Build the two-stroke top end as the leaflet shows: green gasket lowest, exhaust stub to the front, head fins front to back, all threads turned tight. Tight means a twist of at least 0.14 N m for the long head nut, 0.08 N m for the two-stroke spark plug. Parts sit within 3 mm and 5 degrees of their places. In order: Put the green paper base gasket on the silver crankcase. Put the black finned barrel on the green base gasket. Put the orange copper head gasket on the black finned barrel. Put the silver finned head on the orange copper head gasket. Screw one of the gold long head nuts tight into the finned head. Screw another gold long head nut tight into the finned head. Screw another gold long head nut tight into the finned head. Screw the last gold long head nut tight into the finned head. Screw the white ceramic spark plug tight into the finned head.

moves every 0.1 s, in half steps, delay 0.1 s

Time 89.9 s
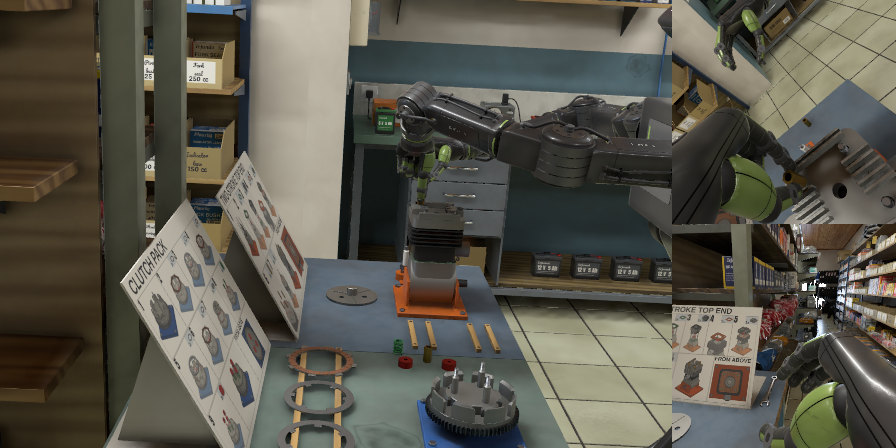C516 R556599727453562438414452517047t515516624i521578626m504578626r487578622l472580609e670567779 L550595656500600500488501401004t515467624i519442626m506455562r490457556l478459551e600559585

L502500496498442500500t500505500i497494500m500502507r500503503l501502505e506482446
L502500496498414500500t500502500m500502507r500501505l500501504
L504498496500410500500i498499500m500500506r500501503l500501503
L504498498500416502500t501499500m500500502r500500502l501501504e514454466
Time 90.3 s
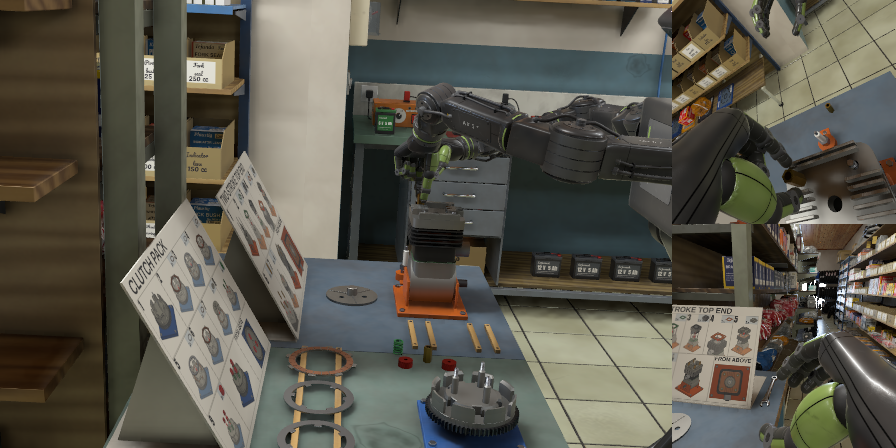C516 R556599727453562438414452517047t515516624i521578626m504578626r487578622l472580609e669567779 L550595655501600499530499405011t514472624i516435626m506457569r490459560l478460555e602556576

L502498500500418502500m500500502r500500502l501501504
L502498500500418500500m500500502r500500502
L502498500500416500500m500500502r500500502e502468520
L502498498500406500500i499501500m500499502r500500502l500500501e494488538
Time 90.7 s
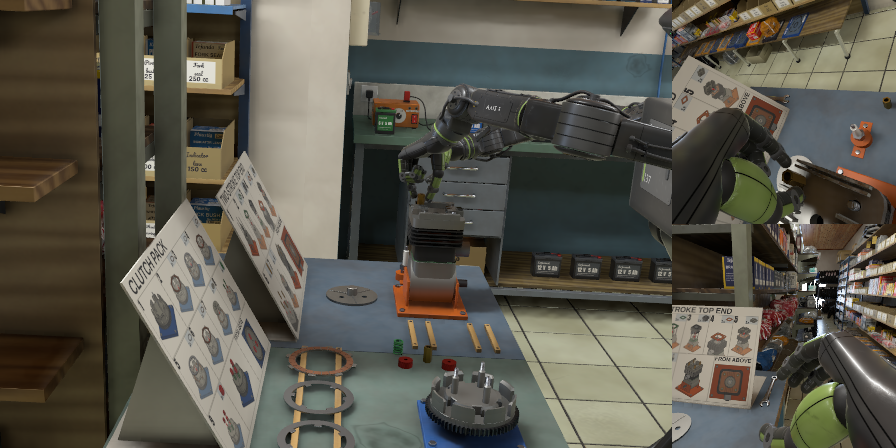C516 R557599727453562438414452517047t515516624i521578626m504578626r487578622l472580609e669567779 L550595656500600499574500433010t515471624i516435626m507457572r490459562l479461558e604546572

L502500496500394500500t500497500i500504500r500501503
L502498498500388500500t500496500i500505500
L502496498500390500500t500496500i501506500e496482598
L504498498498422500500t500496500i501506500
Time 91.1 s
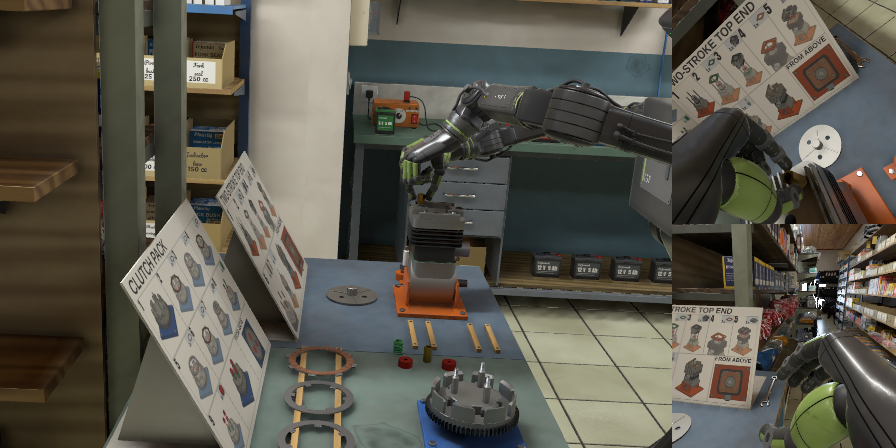C516 R557599727453562438414452517047t515516624i521578626m504578626r487578622l472580609e669567779 L549594655500600501599500512006t515468624i516439626m507456574r490460566l478461559e603542583

L504498498498460500500t500496500i501506500
L504498496500482498500t500499500i500504499
Lt501491497i501512495m500500498r500499498l501499499
L504500496500532500500t502482493i503519491m500500497r500500497l501499497
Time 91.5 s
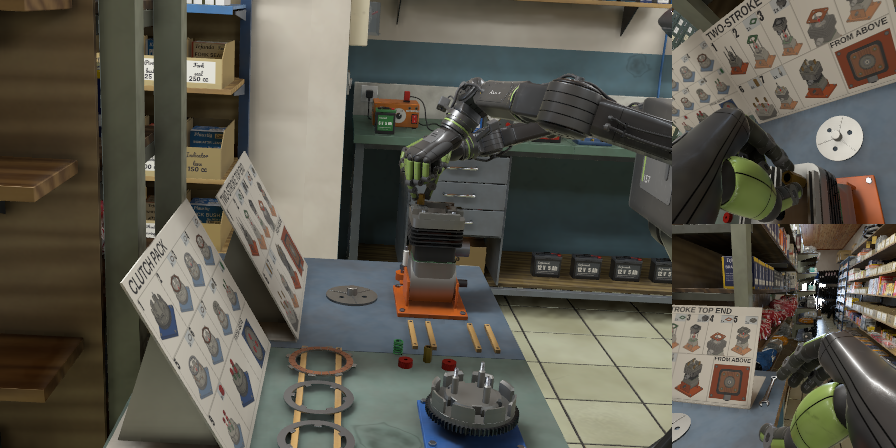C516 R557599727453562438414452517047t515516624i521578626m504578626r487578622l472580609e669567779 L549594655500600501592500540003t515467625i516442626m507456574r490460566l478461559e603541593

L504498498500580500500t502478491i504521490m500500497r500500497
L504498498500606500500m500500497r500500497l501500497e502516414
L504496498502612500500i504522491m500500497r500500497
L504496498502604500500m500500497r500500497l500500498
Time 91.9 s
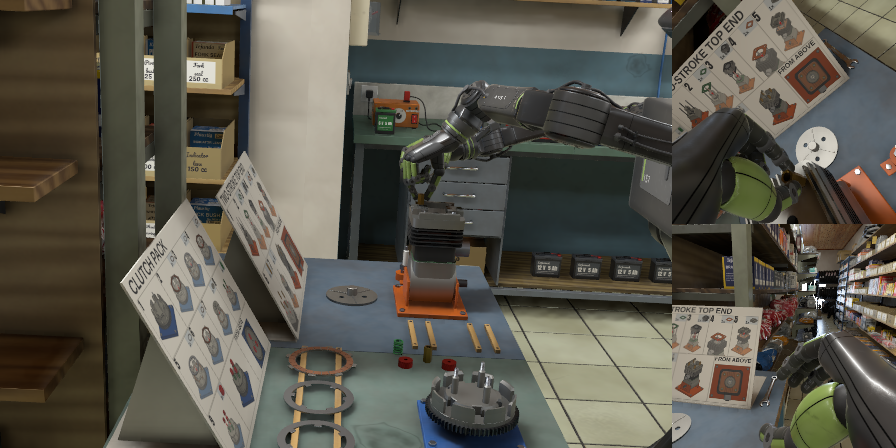C516 R557599727453562438414452517047t515516624i521578626m504578626r487578622l472580609e669567779 L550595656500600499599499483000t515465624i517443625m507456570r490460562l479461556e603543582

L504496498502594500500m500500497r500500497l500500498e504532456
L502496498502588500500
L502496496504588500500i504523490m500500497r500499498l500499498
L502496496504588500500
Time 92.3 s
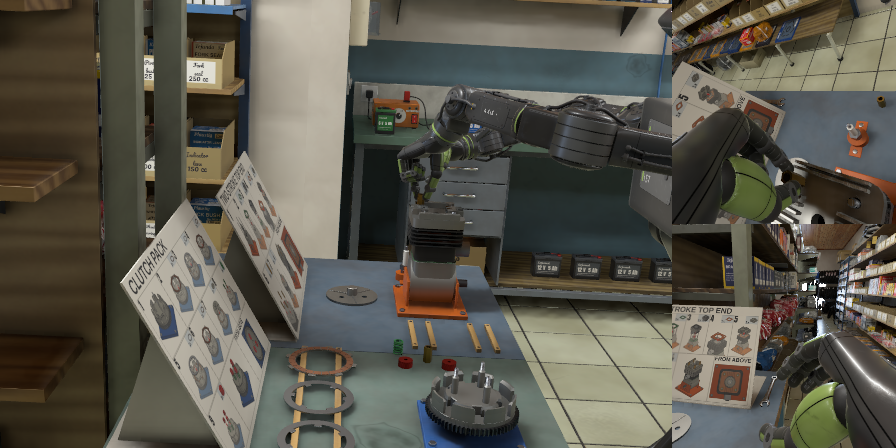C516 R557599727453562438414452517047t515516624i521578626m504578626r487578622l472580609e669567779 L550595656500600499571499430000t515465624i516443626m507456567r490460559l479461554e603549572

L502496496502590500500m500500497r500499498l500499498
L504496498502594500500
L504496498502584500500t502488496i501514494
L504496498502550500500t501498499i500502499m500500501r500500501l500500501
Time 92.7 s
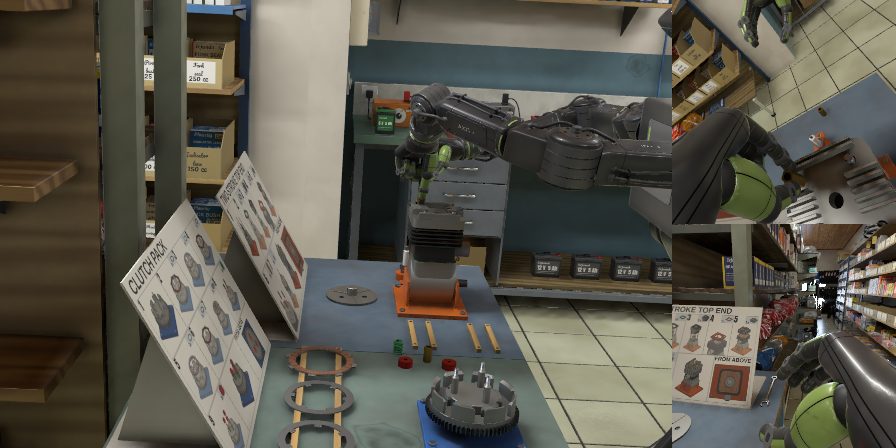C516 R557599727453562438414452517047t515516624i521578626m504578626r487578622l472580609e670567779 L550595656501600500512499401000t514465623i519443626m507456563r490459557l478459551e601559578

L504496498500522502500t500502500i499498500
L504496496500512502500t500503500i499496500
L502496496500492500500t500505500i499493500m500500502r500500502l500500501
L502498498498452500500t500505501i498494500m500501506r500500503l500500503e506490456
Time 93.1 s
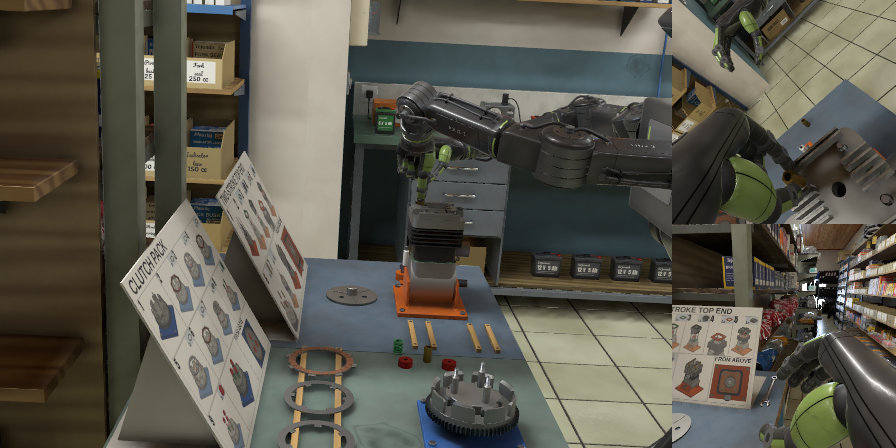C516 R557599727453562438414452517047t515516624i521578626m504578626r487578622l472580609e670567779 L550594656500600500487500401005t515468624i518440626m507456564r490459558l478459552e600560585

L502500496498418500500t500502501m500501507r500501503l500500503
L504498496500408500500i498499500m500500506r500500502l500500503e514468436
L504498498502412500500r500500502l501502503
L502498500500414500500m500500502r500500502l501502503
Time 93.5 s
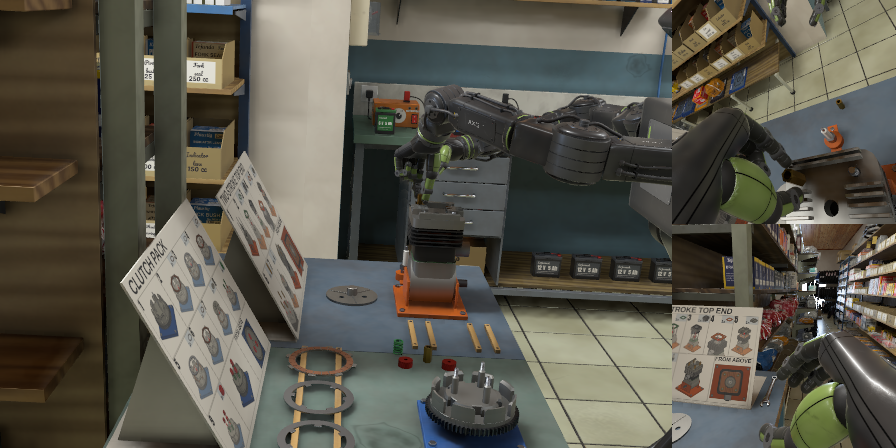C516 R557599726453562438414452517047t515516624i521578626m504578626r487578622l472580609e669567779 L550595655500600499543499409011t515471625i516435626m507457572r490460561l478459556e602556574

L502498500500414500500m499500502r500500502l501501503
L502498500500414500500r500500502e500468520
L504498498500404500500r500500502e494486538
L502498498500396500500r500500502
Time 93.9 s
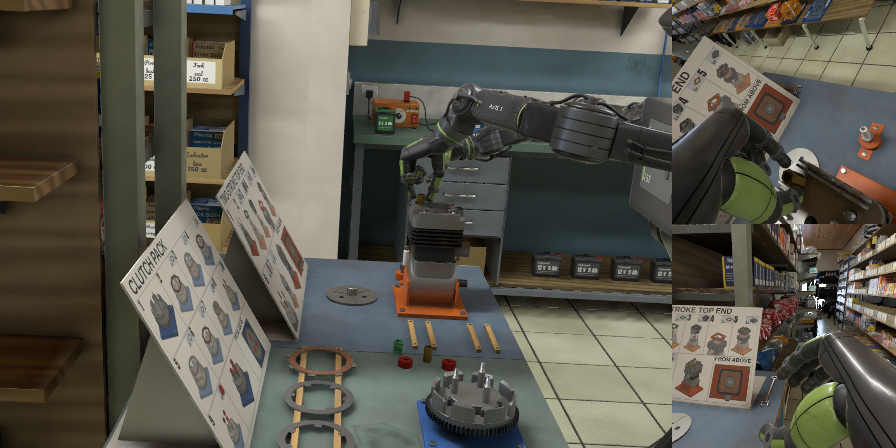C516 R557599727453562438414452517047t515516624i521578626m504578626r487578622l472580609e669567779 L550595655501600500584499445010t515471625i515435626m506457574r491460564l479461559e604547573

L502496498500426502500
L502496498498468502500
hold
hold
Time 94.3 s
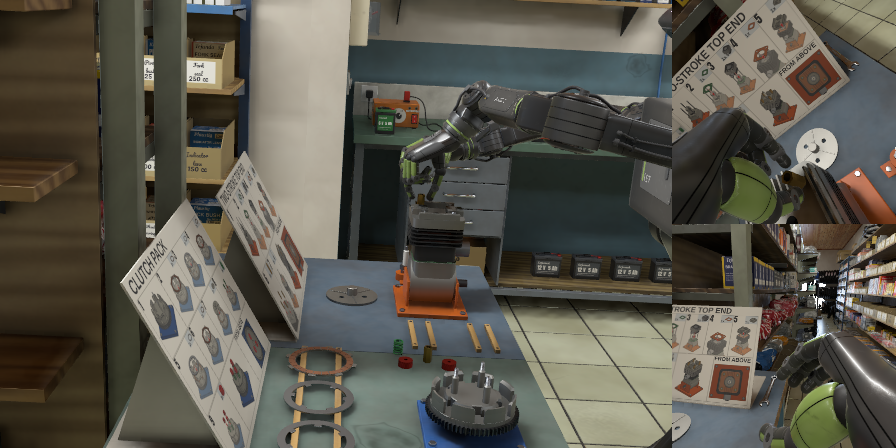C516 R557599727453562438414452517047t515516624i521578626m504578626r487578622l472580609e669567779 L550594656499600500600501494010t515471625i515435626m506457574r491460566l479461560e603545581

hold
hold
hold
L504498498
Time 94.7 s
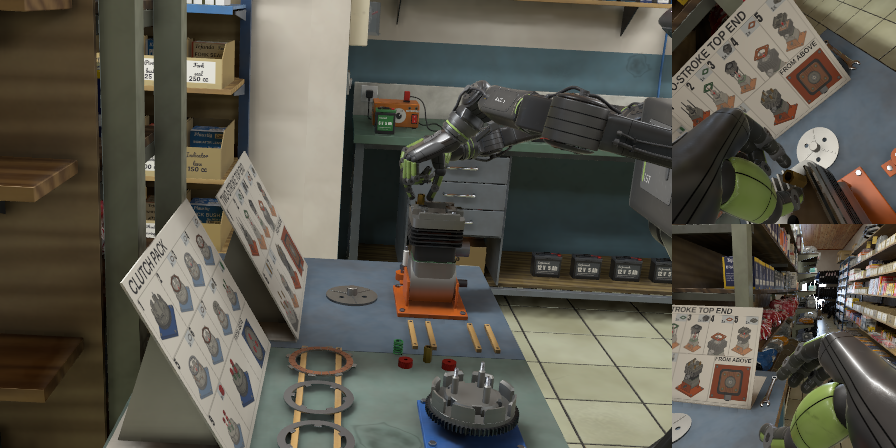C516 R557599727453562438414452517047t515516624i521578626m504578626r487578622l472580609e669567779 L550595655500600500600500494010t515471625i515435626m506457574r491460566l479461560e603545581

hold
L504498496
hold
hold
L502498500502470500500t500494500i500507500
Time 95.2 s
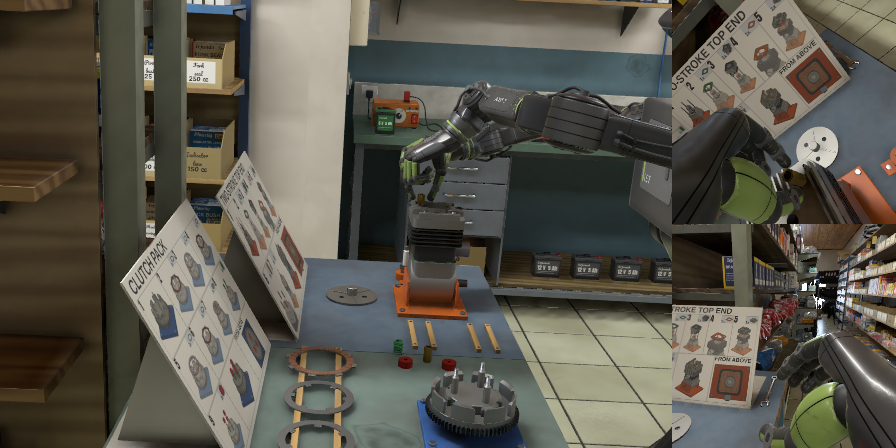C516 R557599727453562438414452517047t515516624i521578626m504578626r487578622l472580609e669567779 L550595655500600500600500494010t515471625i515435626m506457574r491460566l479461560e603545581

L500500500502442498500
L502498502500452500500t501494500i501507500
L502498500498476500500t500494500i501507500
L502498496500488500500t501495499i501507498
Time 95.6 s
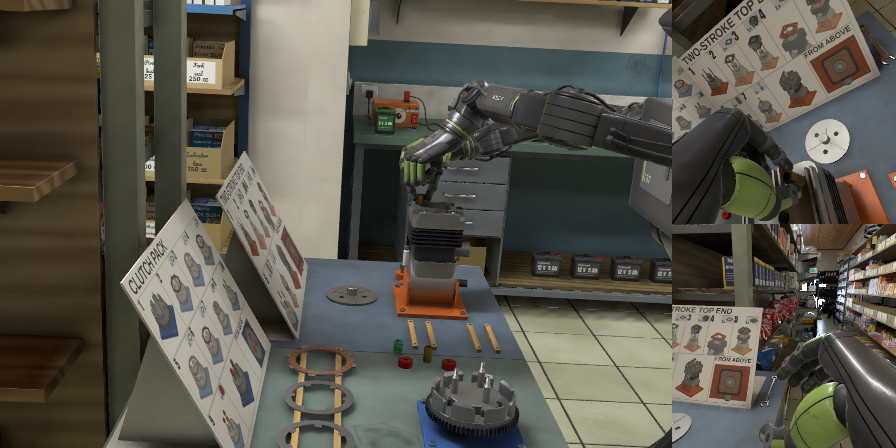C516 R557599727453562438414452517047t515516624i521578626m504578626r487578622l472580609e669567779 L550595656500600501598500522003t515466625i515440626m506457574r491460566l479461560e602545588

L504498496500500500500t502487495i503515494m500500497r499500498l500500498
L504500496500538500500t503478491i504522490r500500497e502500470
L502498498500580500500t502477490i504523489m501500497r500500497l501500497
L504496498502600500500m501500497r500500497
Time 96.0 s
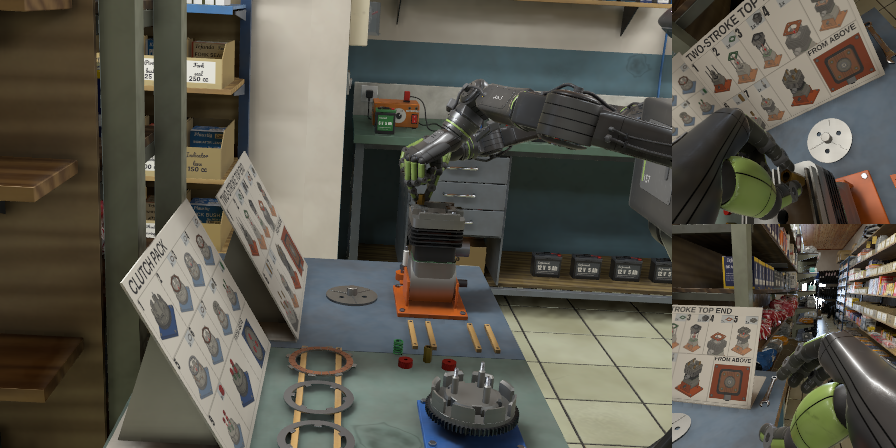C516 R556599727453562438414452517047t515516624i521578626m504578626r487578622l472580609e669567779 L550595656500600500599500516000t515465624i517442626m506457572r490460564l479461558e602544587

L504496498502604500500t502478491m500500497r500500497l501499497e506530434
L502496498502598500500m500500497r500500497
L502496498502592500500t502479492m500500497r500500497l500500498
L502496498504588500500m500500497r500499497l500500498
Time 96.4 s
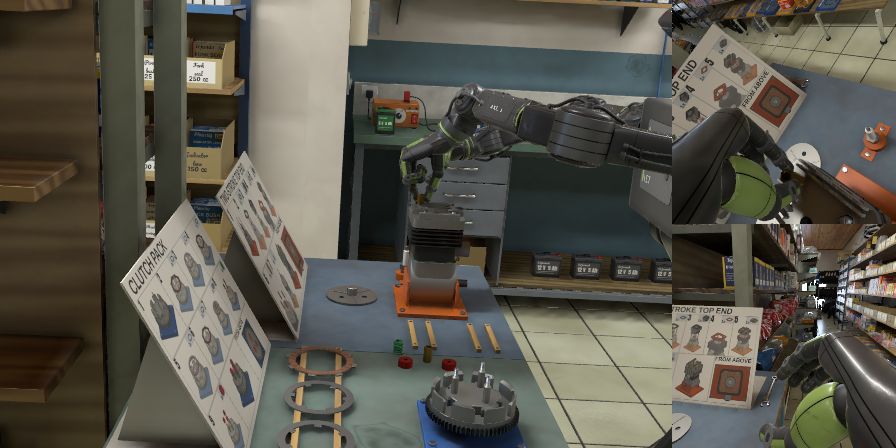C516 R557599727453562438414452517047t515516624i521578626m504578626r487578622l472580609e669567779 L550595656501600499588499453000t515464624i516442626m506456569r490460561l479460555e603550573

L502496498504588500500
L502494498502590502500m500500497l500499498
L502494498502592502500r499499499
L502496498502588500500t502483494i503517493
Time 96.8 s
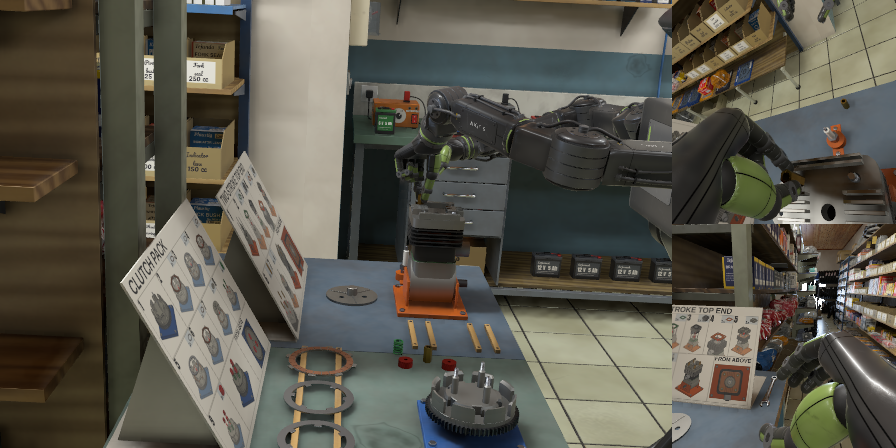C516 R557599727453562438414452517047t515516624i521578626m504578626r487578622l472580609e670567779 L550595656501600499533499406000t515465624i516443625m507456565r491459557l479460552e602559575

L504496498502560500500t500494498i501506498m500500501r501500500l500500501
L504496498500528502500t500501500i500499500m500500502r501501501l500501501
L504496498500512502500t500503500i500497500
L502496496500502500500t499504500i499495500
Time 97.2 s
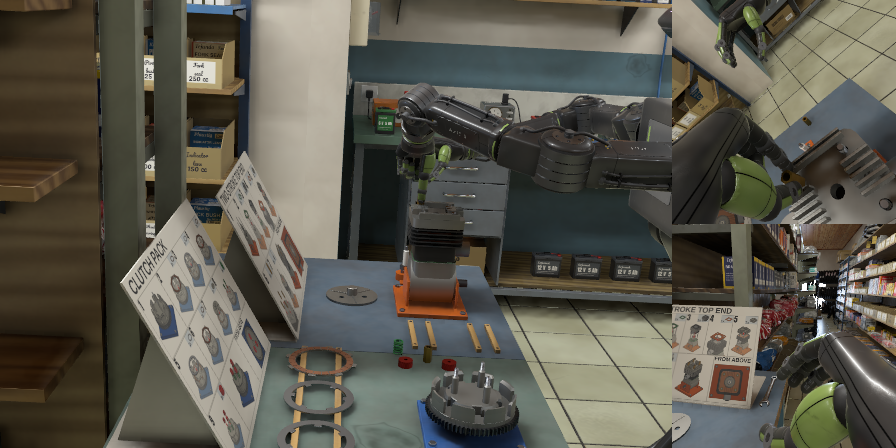C516 R556599727453562438414452517047t515516624i521578626m504578626r487578622l472580609e669567779 L550595656501600500489500401002t515466625i516442626m507456565r491459557l478460552e600561585

L502496496498466500500t499505500i499493500m500500502r499501502l501501503e502492470
L502498498498426500500t499503500i499496500m500499504r499499504
L502498496500410500500t500501500m500500504r499499504l500500503e512474432
L504498496500410500500m499499504r500501503l500500502
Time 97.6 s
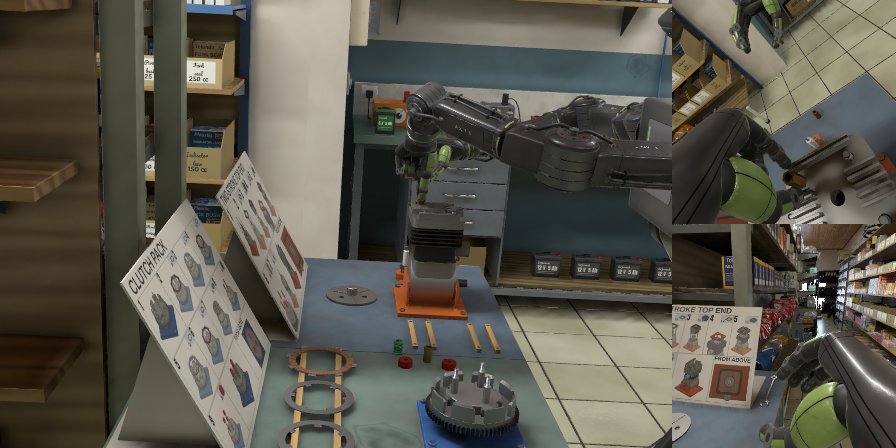C516 R557599727453562438414452517047t515516624i521578626m504578626r487578622l472580609e670567779 L550595656501600499514499401011t515471625i515435625m507456568r490460560l479461555e601560578

L504496498500412500500m499500502r500502503l500500502
L504498500500414500500m500500502r500501503
L502500500500414500500m500500502l500500502e500484510
L500498500500410500500m500500502e492496534
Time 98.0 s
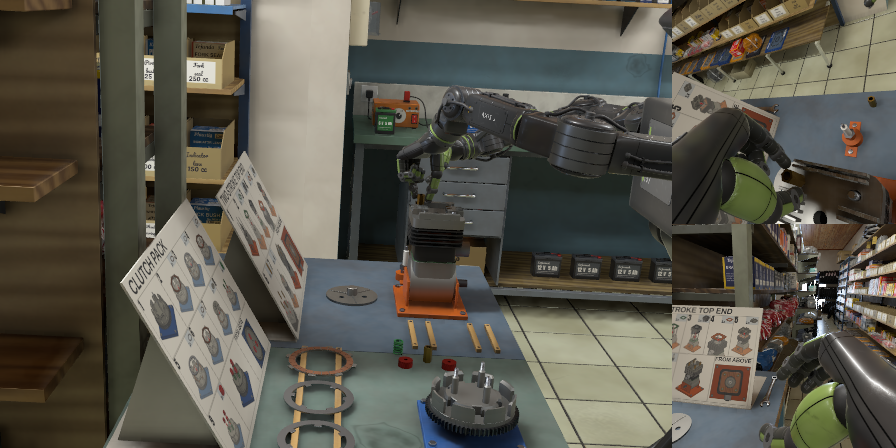C516 R557599727453562438414452517047t515516624i521578626m504578626r487578622l472580609e669567779 L550595655501600499571499429011t515471625i515435625m506456571r490461564l479461557e603551571

L502498498500400500500m500500502r500499501l500500502
L502498498500394500500t500494500i500505500
L502498498498390500500
L504498498498406500500t500494500i501506500
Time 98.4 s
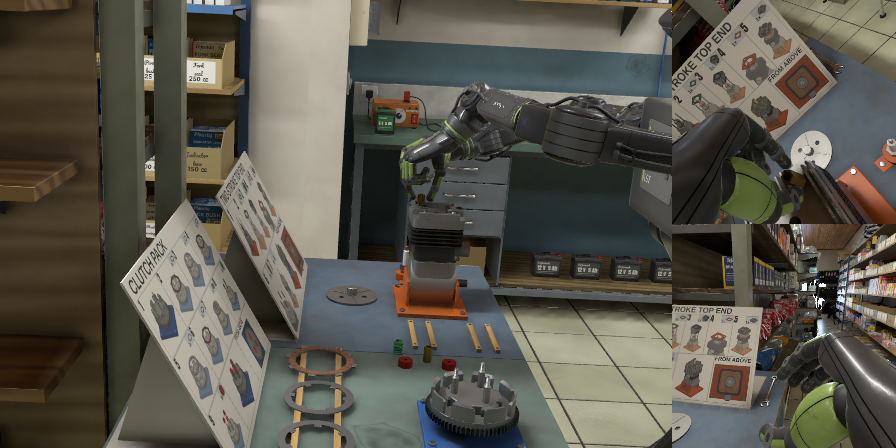C516 R557599727453562438414452517047t515516624i521578626m504578626r487578622l472580609e669567779 L550595656501600501600500493009t515470625i515436626m506456574r490460566l478461560e602549581

L504498498498444500500t501500500i501506500
L504498496498476500500t501496499i501504499e502494526
L504498494500488498500t501488496i502512496m500500498r500500498l501500498
L504498496500514498500t502479492i503518492m500500497r500500497
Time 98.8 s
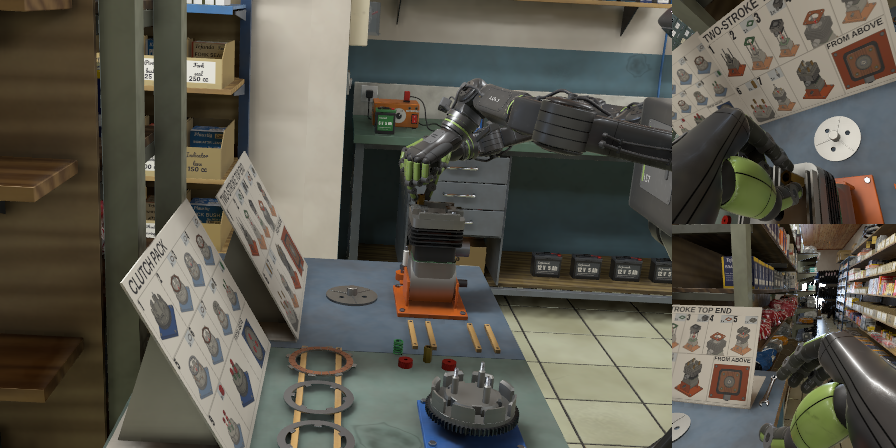C516 R556599727453562438414452517047t515516624i521578626m504578626r487578622l472580609e669567779 L550595656500600500592500538003t515467625i516441626m506456574r490460566l478461560e601547592

L504498498500560500500t502477491i504521491m500500497r500500497l501500497
L502498498500598500500t502477491i504522490m500500497r500500497e504510418
L502498498502612500500m500500497r500500497l501500497
L498496494502606502500i496513493m500500497r500500497e508522430
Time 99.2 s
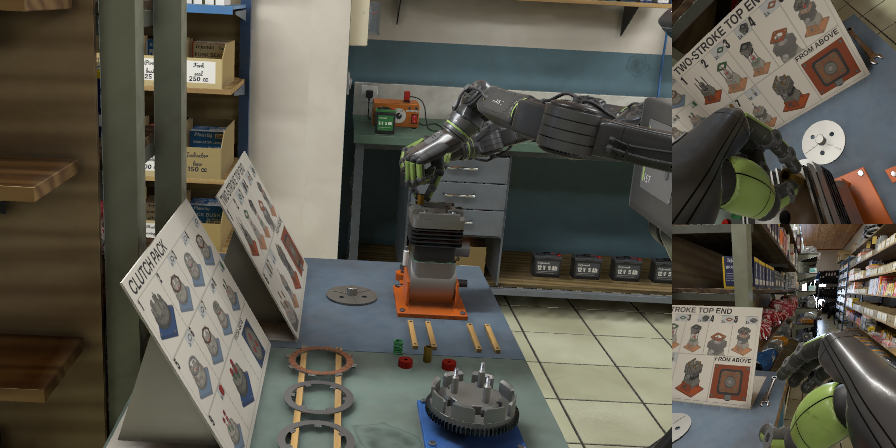C516 R557599727453562438414452517047t515516624i521578626m504578626r487578622l472580609e669567779 L550595656501600500600499501000t512462623i523450623m506456570r490460562l479461557e602548583

L496496488502598502500i501515493m500500497r500500497l500500498e508520448
L494496486502592500500t507479492m500500497r500499497l500500498e504522472
L494496488502588500500
L494496490502586502500t503479491m500500497r500499498l500499498
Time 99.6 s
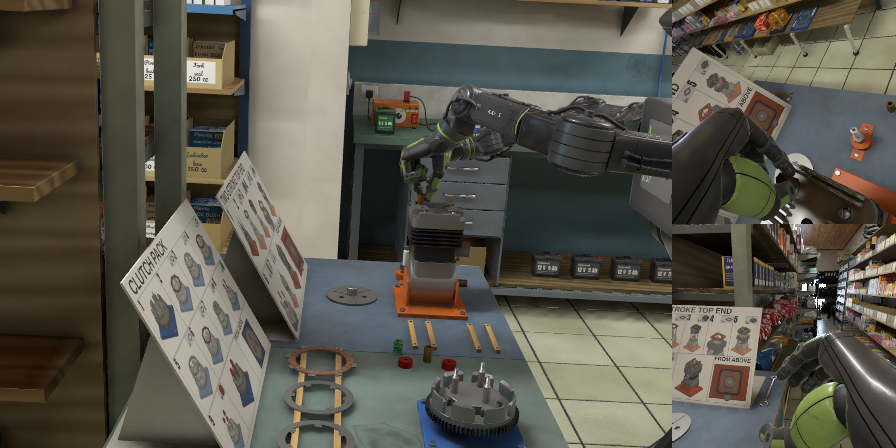C516 R557599727452562438414452517047t515516624i521578626m504578626r487578622l472580609e669567779 L551595657501600500574499432000t513463624i517447624m506456566r490460559l479461554e603553572

L494496490502586502500
L494498492502588500500t500479492i502517492m500499498r499499499e488520554
L492498494502588500500t500483494i502514494l500499499e488506574
L494496498502562502500t500494498i498505498r500499500l500499500
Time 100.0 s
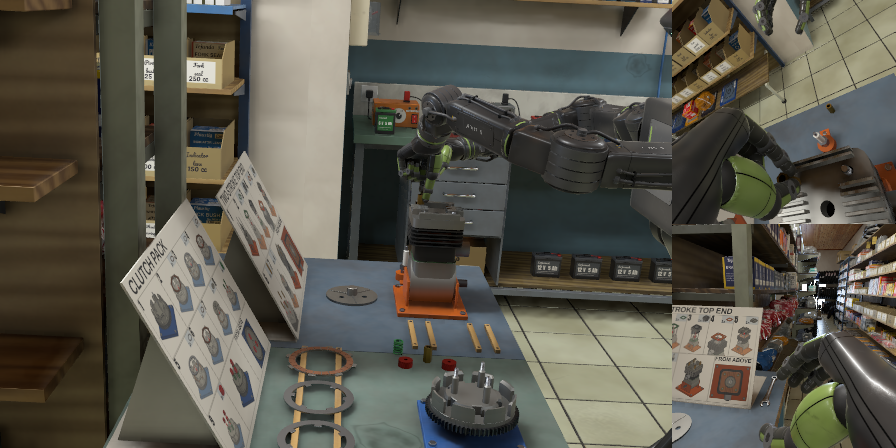C516 R557599727452562438414452517047t515516624i521578626m504578626r487578622l472580609e669567779 L551595656501600499518499402000t515463624i520447624m506455563r490459557l479460552e602560577

L496496504502532502500t499504501i496491503m500501501r501501500l500501501
L492496504502514502500t500506500i498488503l500501501
L492494504502504500500t500507500i498486503
L490494504500468500500t501507500i497480505m500501504r500501502l500500502
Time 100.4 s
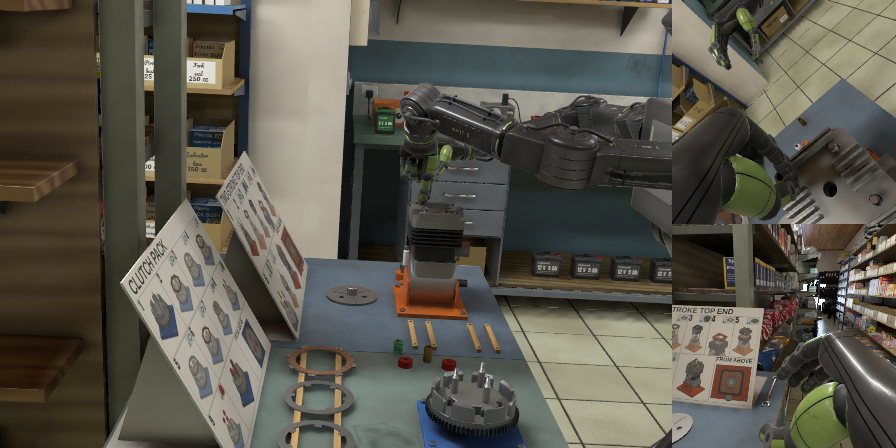C516 R557599726452562438414452517047t515516624i521578626m504578626r487578622l472580609e669567779 L551595655500600499487499401000t514464624i519455620m506456564r491459557l478460552e600560585

L490496504500428502500t501505501i497476506m500500506r499501506e508478436
L488496502500408502500i496472506m500500506l501501505
L490500498500408500500i495478503m500500506
L502500500500412500500i498499500m500500502r500500502l501500504
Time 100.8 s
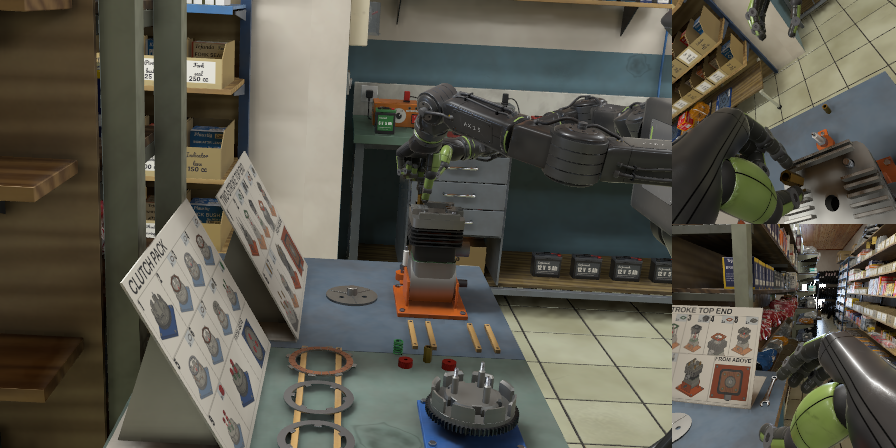C516 R557599727452562438414452517047t515516624i521578626m504578626r487578622l472580609e669567779 L550595656500600499528499404012t515471624i516432626m507456570r490460562l478461555e602556575

L508496498500414500500i500508499m500500502r500500502l500500502
L508494496502414500500i501510499m500500502r500500502
L506496498500408500500l500500501e496482530
L502498498500398500500r500499501
